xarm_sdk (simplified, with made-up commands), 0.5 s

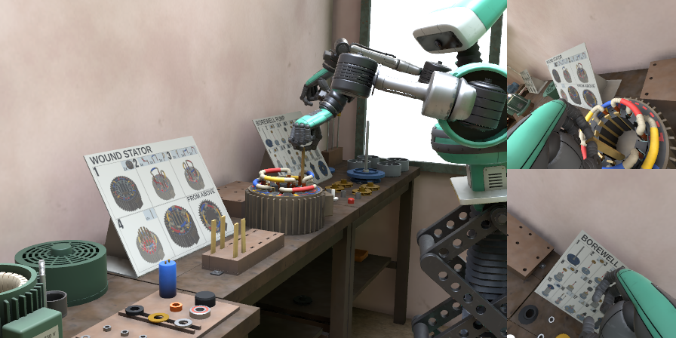R 501 -473 1064, -12 3 -99, 96 -26 -12, 12, tips 18 28 107, 17 67 107, 7 43 74, -10 40 65, -22 39 59. L 494 -67 965, 9 7 -99, -82 -56 -12, 0, tips 18 -37 106, 19 -52 108, 7 -45 64, -10 -42 57, -22 -41 52. Base. Camera 260 1711 1250, 21 -96 -18, -98 -21 1
right.set_servo_cartesian([501.1, -473.2, 1064.4, -172.8, 0.1, 74.7])
right.set_gripper_position(105)
right.move_thumb(17.6, 28.1, 106.6)
right.move_index(17.3, 66.7, 107.3)
right.move_middle(6.6, 43.1, 73.7)
right.move_ring(-9.6, 40.2, 65.5)
right.move_little(-21.5, 39.2, 59.2)
left.set_servo_cartesian([493.5, -66.9, 964.7, -173.2, 0.6, -55.9])
left.set_gripper_position(0)
left.move_thumb(17.7, -36.9, 105.8)
left.move_index(19.0, -52.2, 107.8)
left.move_middle(6.7, -44.6, 64.4)
left.move_ring(-9.7, -42.4, 57.3)
left.move_little(-21.5, -40.7, 52.1)
base.move(0.0, 0.0, 0.0)

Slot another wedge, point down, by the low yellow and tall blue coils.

right.set_servo_cartesian([501.1, -473.3, 1064.4, -172.9, 0.1, 74.7])
right.set_gripper_position(107)
right.move_thumb(17.1, 27.7, 106.7)
right.move_index(17.2, 66.6, 107.3)
right.move_middle(6.6, 43.2, 73.6)
right.move_ring(-9.6, 40.2, 65.3)
right.move_little(-21.3, 39.2, 58.9)
left.set_servo_cartesian([490.9, -68.0, 949.5, -173.1, 0.8, -56.6])
left.move_thumb(18.3, -40.6, 104.0)
left.move_index(20.0, -48.8, 105.6)
left.move_middle(6.7, -44.6, 64.3)
left.move_ring(-9.8, -42.6, 57.2)
left.move_little(-21.2, -40.7, 52.1)
